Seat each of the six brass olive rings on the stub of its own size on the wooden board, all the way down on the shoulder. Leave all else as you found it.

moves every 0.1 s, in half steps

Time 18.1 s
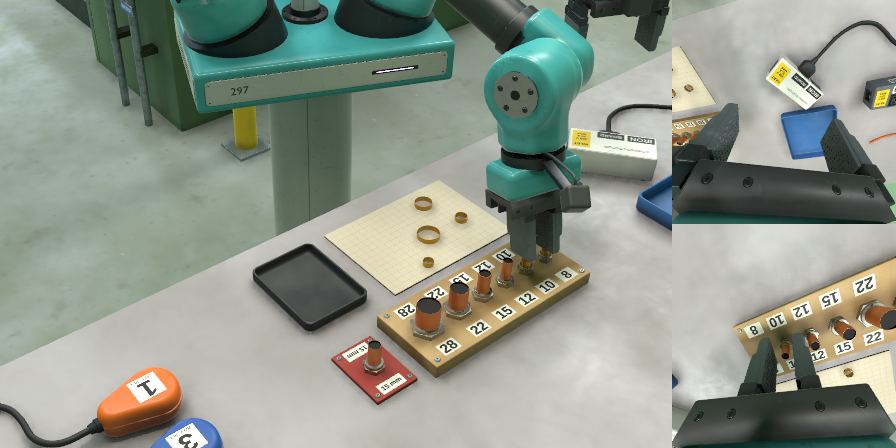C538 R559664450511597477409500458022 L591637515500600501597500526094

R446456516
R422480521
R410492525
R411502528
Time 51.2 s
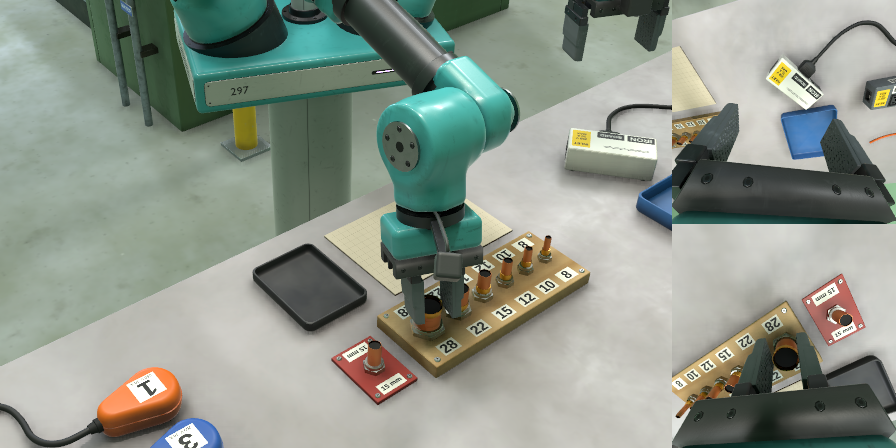C538 R528668425507597475403500474029 L590637515500600501597500526094

R499504502
R500506500
R500506500
hold
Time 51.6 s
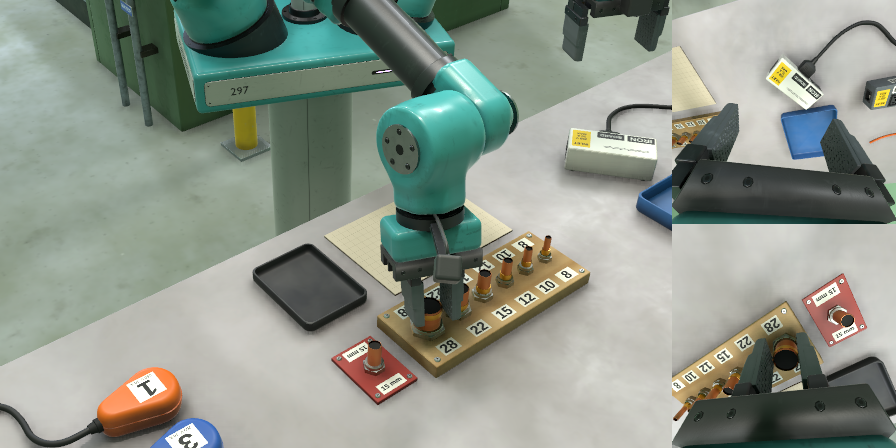C538 R528669425507597475403500474029 L590637515500600501597500526094

hold
R500510500
R500522500
R500522500
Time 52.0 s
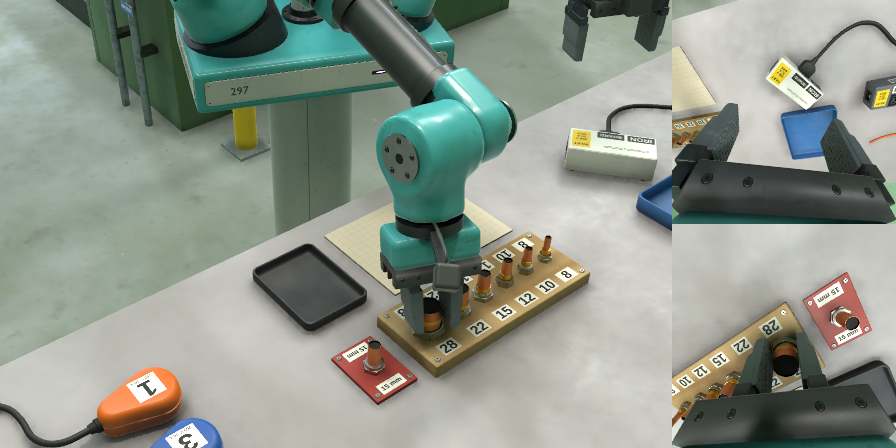C538 R528672425507597475403500474029 L590637515500600501597500526094

R500514500
hold
hold
R500502500500500500510
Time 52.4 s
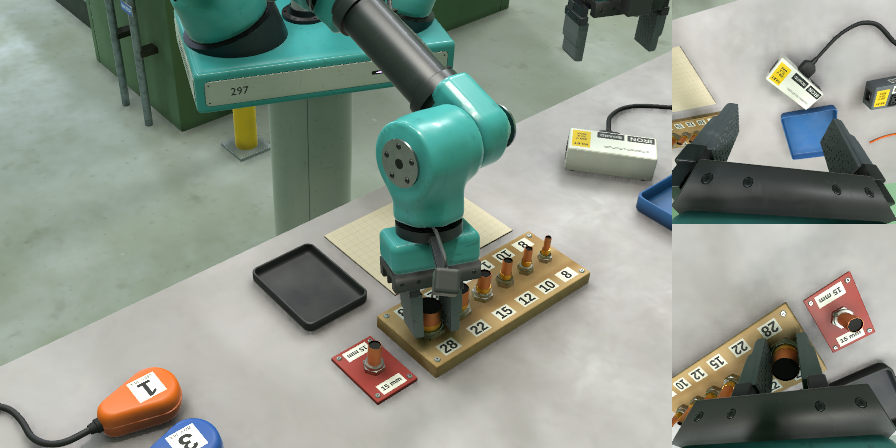C538 R528673425507597475403500474030 L591637515500600501597500526094

R500502500500500500508
hold
hold
R500498500
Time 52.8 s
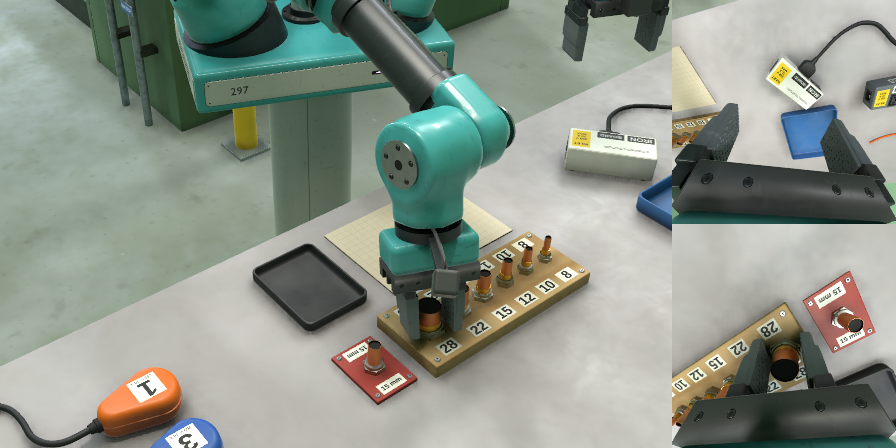C538 R527673425507597475403500474037 L590637515500600501597500526094

R500490500
R500478500
R500468500
R500462500
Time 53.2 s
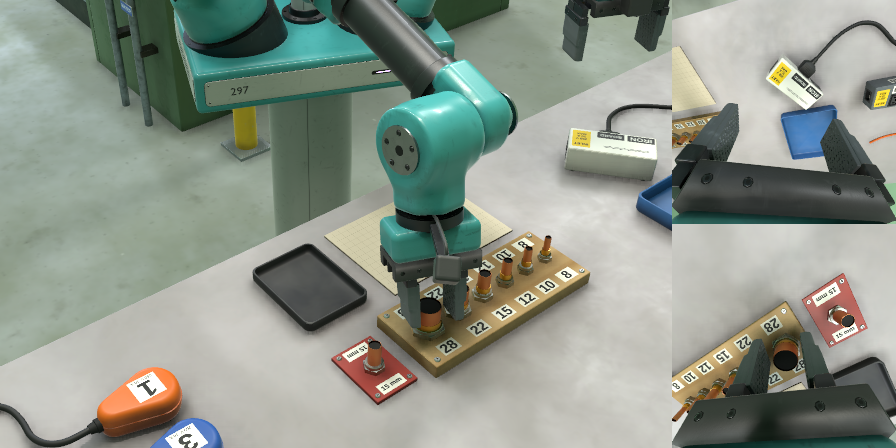C538 R528668425507597475403500474037 L591637515500600501597500526094

R500466504
R499476506
R498488503
hold
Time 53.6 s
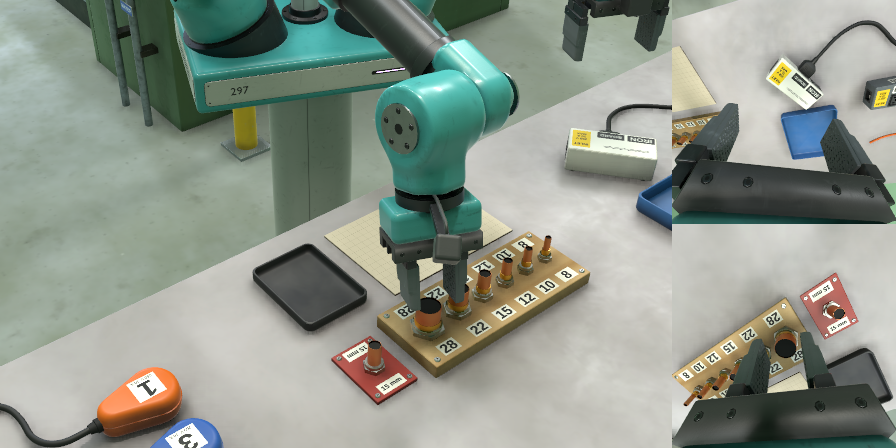C538 R527663426507597475403500474037 L590637515500600501597500526094

hold
R499486506500500500540
R496472514500500500540
R495458520500500500540
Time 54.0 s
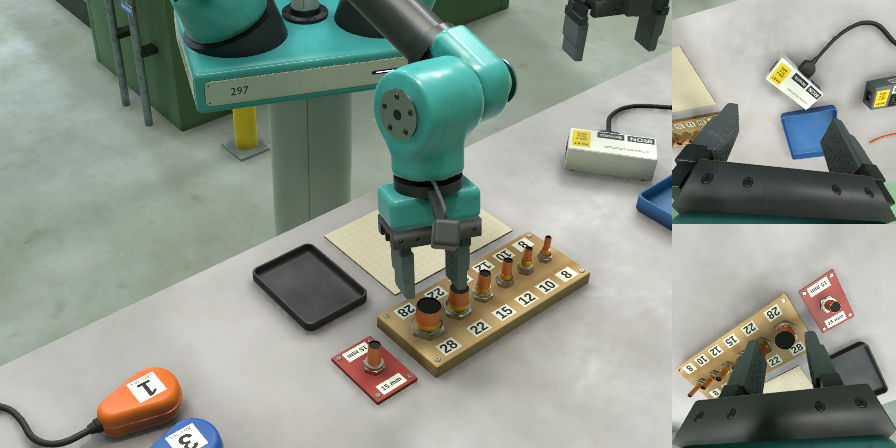C538 R527659428507597475403500474051 L591637515500600501597500526094

R495454523500500500540
R495456520500500500539
R495468516
R498484508
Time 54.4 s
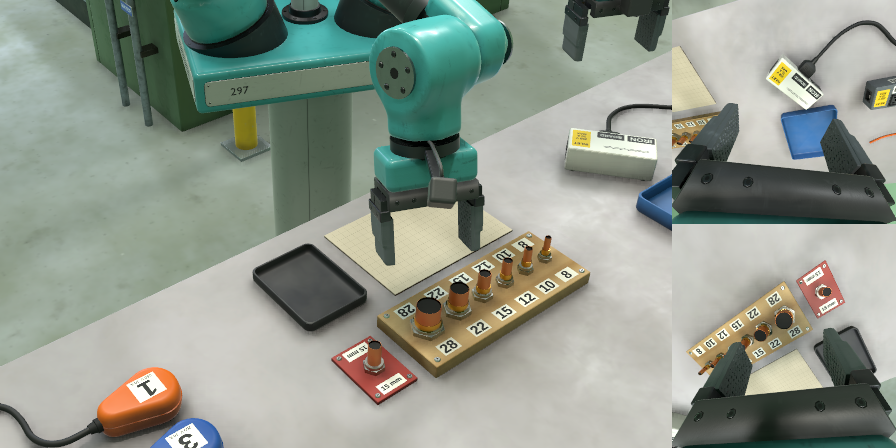C538 R526651432507596475403500474087 L590637515500600501597500526094

hold
R500500500
hold
hold
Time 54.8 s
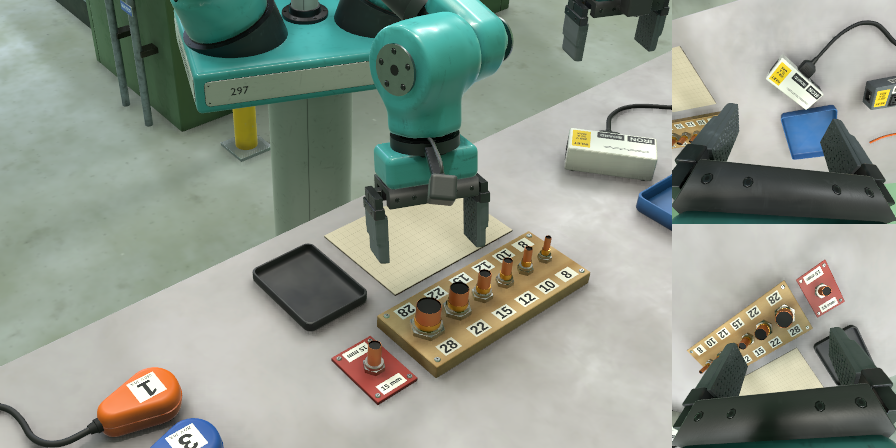C538 R526651432507597475403500474094 L590637515500600501597500526094

hold
hold
hold
hold
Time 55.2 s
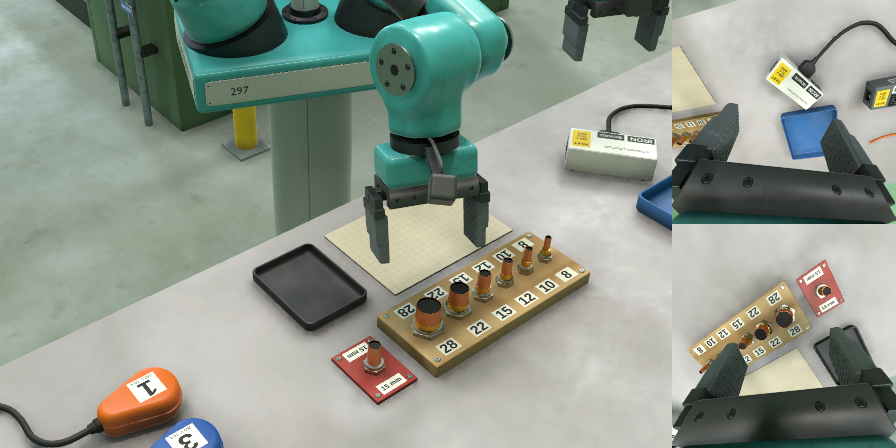C538 R526651432507597475403500474094 L590637515500600501597500526094

done
